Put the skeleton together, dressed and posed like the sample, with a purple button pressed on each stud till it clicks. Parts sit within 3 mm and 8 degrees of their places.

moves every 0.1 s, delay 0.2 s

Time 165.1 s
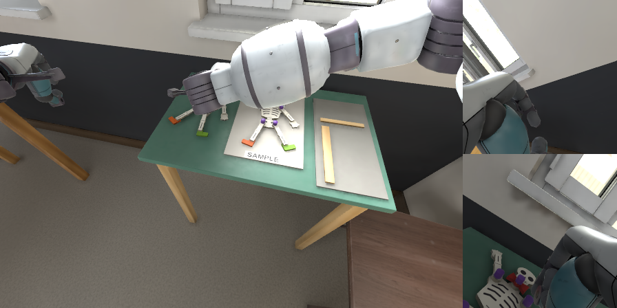C554 R495606393513590543525456586000t530555600i527557653m508554593e587525325 L389575356480591537543542420008t525462633i526421636m509446593e330531232

hold
Ri500499500
Ri500500501
Ri500499500
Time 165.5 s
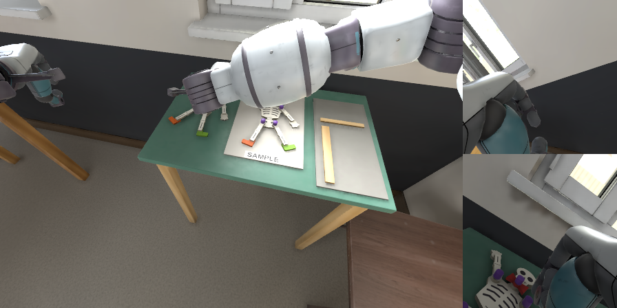C554 R495606393513590542525456586000t530555600i526560654m508554593e587525325 L389575356480591537543542420008t525462633i526421636m509446593e330531232

R499499500
hold
hold
hold
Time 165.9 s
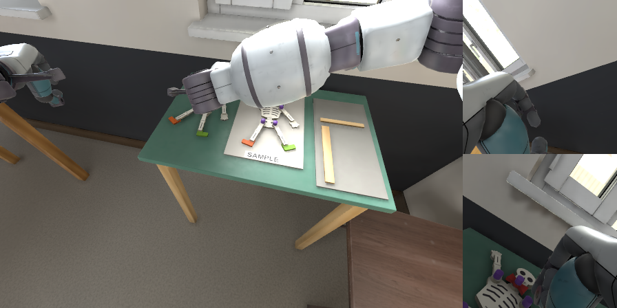C554 R495606393513590542525456586000t530555600i526560654m508554593e587525325 L389575356480591537543542420008t525462633i526421636m509446593e330531232

R497495493
R494489485
R489481475e496487500
R486479468e492486501
R483478463e488488502
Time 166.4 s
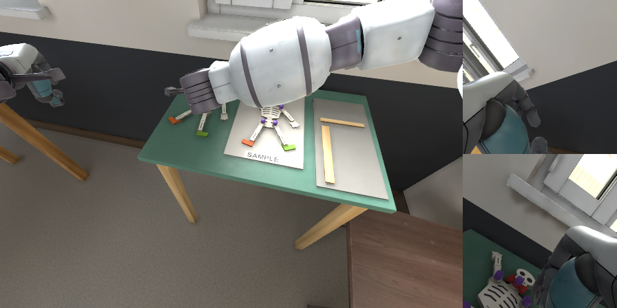C554 R494604391512590542525456586000t530555600i526560654m508554593e587524325 L389575356480591537543542420008t525462633i526421636m509446593e330531232

R482483461e487493503
R482486461e484493503
R482491461e481495503
R484495466e482499504 Le501496501
